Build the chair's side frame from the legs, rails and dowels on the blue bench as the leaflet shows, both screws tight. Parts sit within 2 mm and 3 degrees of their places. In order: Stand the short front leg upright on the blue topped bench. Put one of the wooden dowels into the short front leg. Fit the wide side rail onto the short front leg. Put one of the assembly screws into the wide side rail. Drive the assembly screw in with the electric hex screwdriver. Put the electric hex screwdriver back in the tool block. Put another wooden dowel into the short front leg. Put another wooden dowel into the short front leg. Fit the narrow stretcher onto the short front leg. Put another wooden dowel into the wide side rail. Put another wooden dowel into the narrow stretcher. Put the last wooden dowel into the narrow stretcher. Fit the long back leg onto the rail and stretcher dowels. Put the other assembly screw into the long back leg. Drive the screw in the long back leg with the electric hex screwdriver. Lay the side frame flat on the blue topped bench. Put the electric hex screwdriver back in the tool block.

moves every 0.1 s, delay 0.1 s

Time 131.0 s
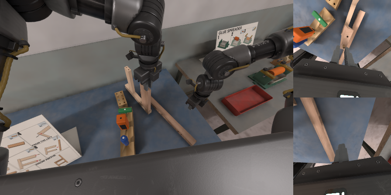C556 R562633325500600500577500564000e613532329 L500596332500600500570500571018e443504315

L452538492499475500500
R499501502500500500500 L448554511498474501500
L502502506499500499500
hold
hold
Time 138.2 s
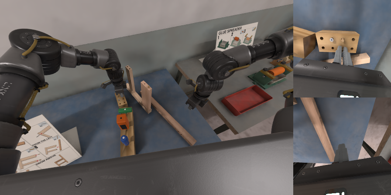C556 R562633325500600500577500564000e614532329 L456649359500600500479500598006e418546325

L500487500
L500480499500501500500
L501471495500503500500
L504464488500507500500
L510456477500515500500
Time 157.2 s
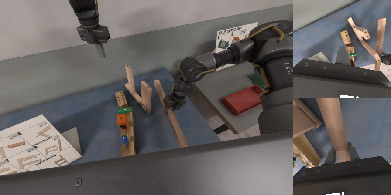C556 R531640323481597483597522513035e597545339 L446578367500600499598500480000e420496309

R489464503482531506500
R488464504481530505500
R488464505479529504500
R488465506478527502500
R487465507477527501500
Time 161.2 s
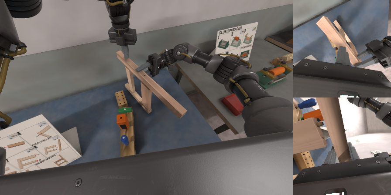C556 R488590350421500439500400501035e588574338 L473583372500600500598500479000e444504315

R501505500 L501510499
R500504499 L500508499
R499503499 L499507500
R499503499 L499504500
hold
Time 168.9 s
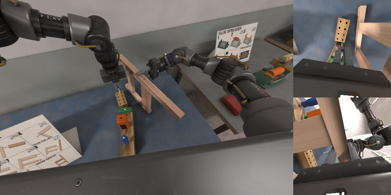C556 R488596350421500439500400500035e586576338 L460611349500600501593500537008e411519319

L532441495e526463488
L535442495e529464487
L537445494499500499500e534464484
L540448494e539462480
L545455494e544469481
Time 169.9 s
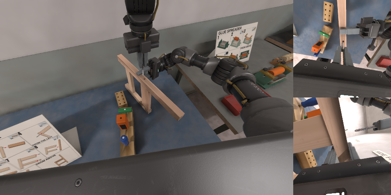C556 R487595350421500439501400500035e585576338 L496573343500600500593500537008e443492308

hold
L499501500
hold
hold
hold
L499503500
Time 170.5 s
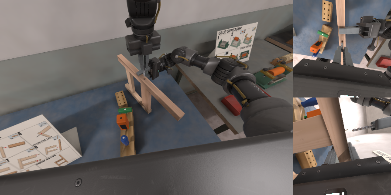C556 R488595350421500439501400500035e586576338 L496574343500600500593500537008e444493308

L500507500
L500510500
L500512500
L500514500
L500516500
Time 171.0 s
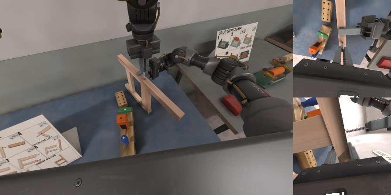C556 R488595350421500439501400500035e586576338 L496578343500600500593500537008e443495310

L500518500
L500518500
L499516500
L499511500
L500506500
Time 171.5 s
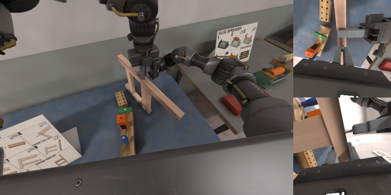C556 R488595350421500439500400500035e586576338 L496587343500600500593500537008e443501313

hold
hold
hold
L499500500500500500512
hold
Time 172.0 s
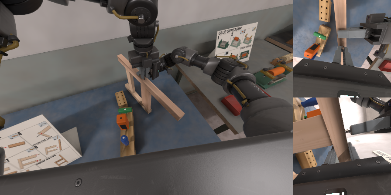C556 R488595350421500439500400500035e586576338 L496588343500600500593500537008e443502314

hold
hold
L500498500
L500496500
L500490500
L500483500
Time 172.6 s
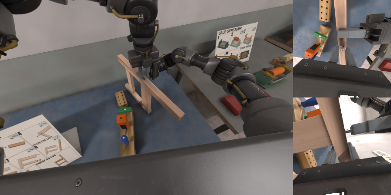C556 R488595350421500439500400500035e586576338 L496587343500600500593500537020e443501314

L496477495500500500540
L491476486500502500540
L483484473500504500540e477482489
L476497460500506500531
L471511451499507500500
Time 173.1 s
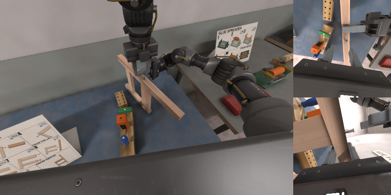C556 R487595350421500439501400500035e586576338 L493577338500600500594500535052e438494309

L469521450499507500500
L471528452499508501500
L473534454500508501500
L475538457500508500500
L476541461499508500500e489521512
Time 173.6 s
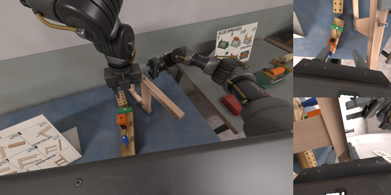C556 R488595350421500439500400500035e586576339 L479588314500600501597500523068e421496310

L481536469499506500500e498519511
L488526480499504500500
L495514490
L498506496
hold
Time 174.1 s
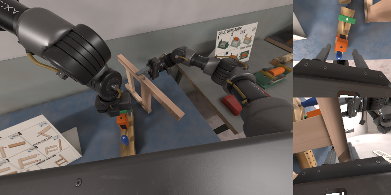C556 R488596350421500439500400500035e586576338 L471603300500600500599500514068e419505315

hold
hold
hold
hold
L500508500501500500500
L500517499
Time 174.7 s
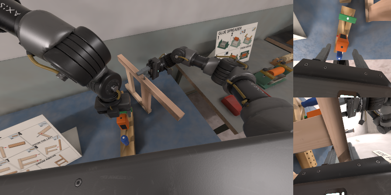C556 R488596350421500439500400500035e586576338 L471604300500600500599500514068e419505315

L500527499501500500500
L500533500
L500537500501500500500
L499536500
L499530500e507526509
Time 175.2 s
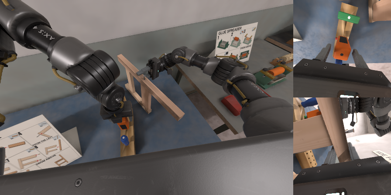C556 R488596350421500439500400500035e586576338 L471617300500600501599500514068e423517321

L499522500
L500512500
hold
hold
L500499500500500500460
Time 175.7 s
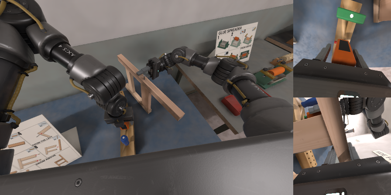C556 R488595350421500439500400500035e586576338 L471626299500600501599500514068e425526324

L500499500500500500460
L500500500500500500460
L500500500500500500460
L500500500500500500490
L500500500500500500490
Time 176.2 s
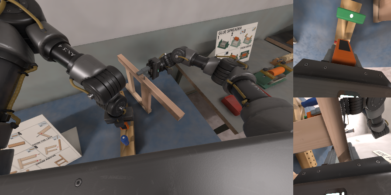C556 R488595350421500439500400500035e586576339 L471626299500600502599500514042e426526324

L499500500500500499490
hold
L500500500500500500500
hold
hold
hold
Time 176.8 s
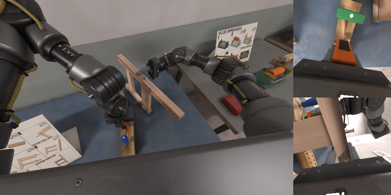C556 R488595350421500439500400500035e586576339 L471626299500600502599500514042e426526324

hold
hold
L499496500
L499491500
L500480501
L500469501
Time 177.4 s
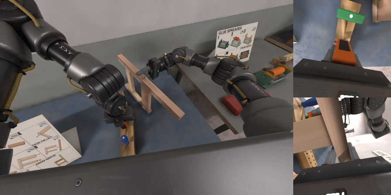C556 R488595350421500439500400500035e586576338 L471624299500600502599500514042e425524323

L500461501
L501459502500499500500
L504455508500496500500
L508449515500492500500e489458477
L513444522500489499500e492458475
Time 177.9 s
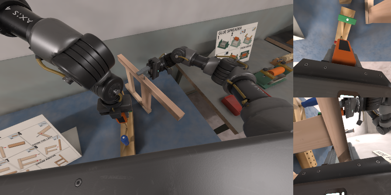C556 R488595350421500439500400500035e586576339 L472604302500600502598500517042e421508317

L516442527500487499500e496463476
L518442531499486500500e502468478
L519443533499486500500e510471479
L521444534500486500500
L521445535501486500500
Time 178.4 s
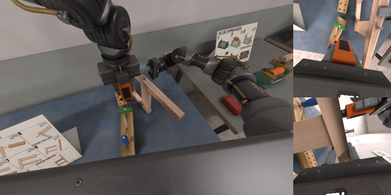C556 R488595350421500439500400500035e586576339 L480575316500600500592500539042e420490305

L522447536500486500500e532475480
L522449538500486500500e541474476
L524452541500486500500e551479477
L524458541501487500500e557486478
L520473534501490500500e550495485
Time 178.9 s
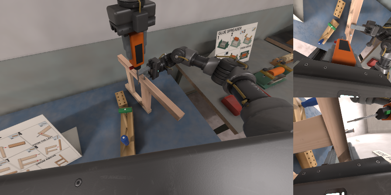C556 R488596350421500439500400500035e586576339 L492550334500600499580501560042e438478295

L513488524501493500500e533502494
L505499512e514504501
L500502505e502503502
L499502501e499501501
Le499501500
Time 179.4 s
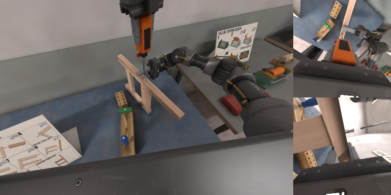C556 R488596350421500439500400500035e586576338 L496546343500600500574500567042e453478292

hold
hold
hold
hold
L499503499
L499507499
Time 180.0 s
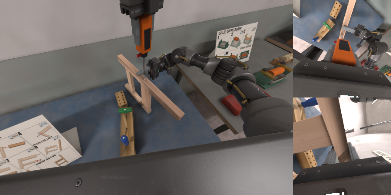C556 R488596350421500439500400500035e586576338 L497546343500600500574500567042e453478292

L500508500
L500507500
L500505500
L499503500
L499501500
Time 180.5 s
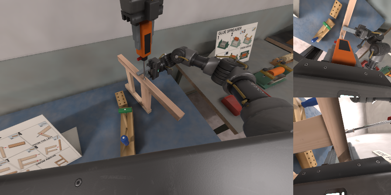C556 R488596350421500439500400500035e586576338 L497550343500600500574500567042e451479294

L499501500
hold
hold
L500502500
hold
hold
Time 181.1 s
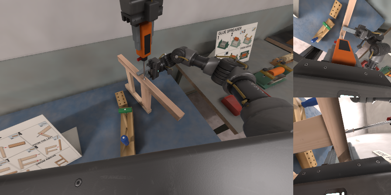C556 R488596350421500439500400500035e586576339 L497550343500600500574500567042e451479294

L499502500
hold
L499500501500499500500
L500501501
L500502501
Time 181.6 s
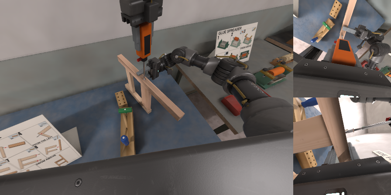C556 R488596350421500439500400500035e586576338 L496550343500600500574500567042e450480295

L500503500
L499504500
hold
L500505501
L500505501
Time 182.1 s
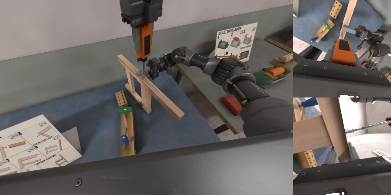C556 R488596350421500439500400500035e586576339 L496551343500600501573500568042e450480295

hold
L500504500499500501500
L500504500
L500504500499500501500
L499505500499500500500
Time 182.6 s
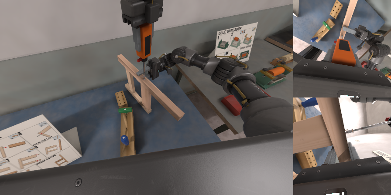C556 R488596350421500439500400500035e586576339 L497551343499600500573500569042e451480295

L499505500499500500500
L499505500500500500500
L500505501500499500500
L500505501
L500505501500500500500
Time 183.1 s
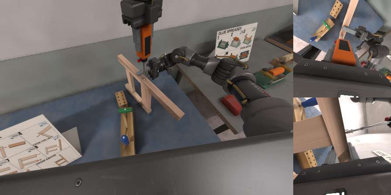C556 R488596350421500439500400500035e586576339 L497551343500600501571499571042e450480296

L500504501500500500500
L500504500499499500500
L500504500
L500505500499500501500
hold
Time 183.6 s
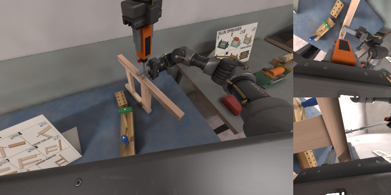C556 R488596350421500439500400500035e586576339 L497552343500600500569500573042e450481296

L499505500
hold
L499505500
L499505500500502501500
hold
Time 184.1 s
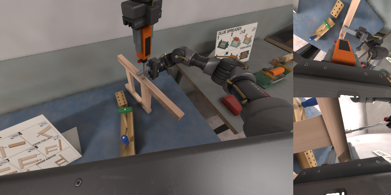C556 R488596350421500439500400500035e586576339 L497552343500600500568500573042e450481296

L500504501
L500504501500501500500
L500505501
hold
L499505501499502500500
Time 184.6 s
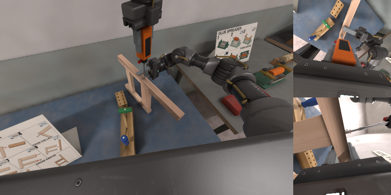C556 R488596350421500439500400500035e586576339 L497552343500600501568500573042e450481296

hold
hold
L500505500
hold
hold
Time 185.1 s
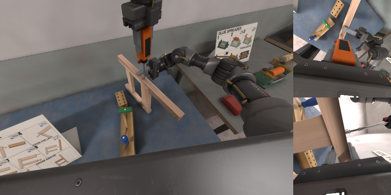C556 R488596350421500439500400500035e586576339 L497553343500600500568500573042e450481297

hold
hold
L500504501
L500505500499502501500
L499505500
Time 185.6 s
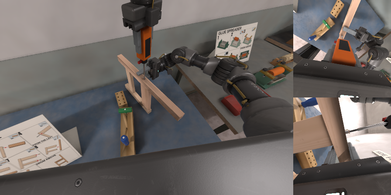C556 R488596350421500439500400500035e586576339 L497553343500600500568500574042e450481297

L499505500
hold
hold
L500505501500502500500
hold
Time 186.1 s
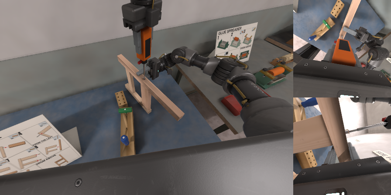C556 R487596350421500439500400500035e586576339 L497553343500600500568500574042e450481297

hold
L500505500
hold
hold
L499505500499503500500
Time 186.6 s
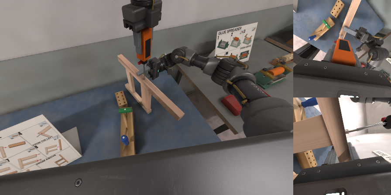C556 R488596350421500439500400500035e586576339 L497554343500600500567500574042e450482297

hold
hold
R500500501 L500499501500500500500
hold
hold
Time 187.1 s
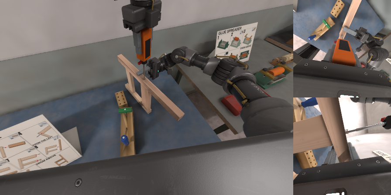C556 R488596350421500439500400500035e586576338 L497554343500600500566500575042e449482297

R500500499
R500500499500499499500
hold
hold
L500499499500503500500
L500501499500509500500
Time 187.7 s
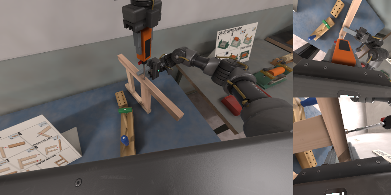C556 R488596350420499439501400500035e586577338 L497554343500600500567500574042e450482297

L500503499500513500500
L500505499500511500500
L500505500
L500506500
hold
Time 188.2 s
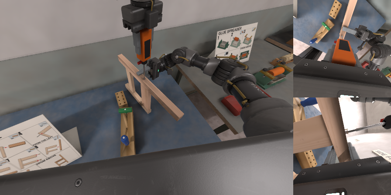C556 R488596350420500439500400500035e586577338 L497554343500600501575500566042e450481297

hold
L500507500500502500500
hold
hold
L500507501
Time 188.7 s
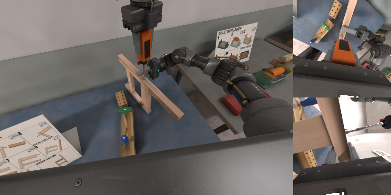C556 R488596350420500439500400500035e586577338 L497554343500600501574499567042e449481297

hold
hold
hold
L500506500
hold
